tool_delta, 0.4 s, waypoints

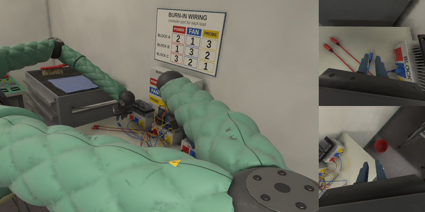R 133 387 635, 42 91 6, 13 0 -99, 20. L -200 620 1243, -26 82 51, 89 0 45, 20. Base. Camera 1476, 2 39 92, 100 -6 0

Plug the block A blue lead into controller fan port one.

R500500500 L483502536500499499500 B500500500
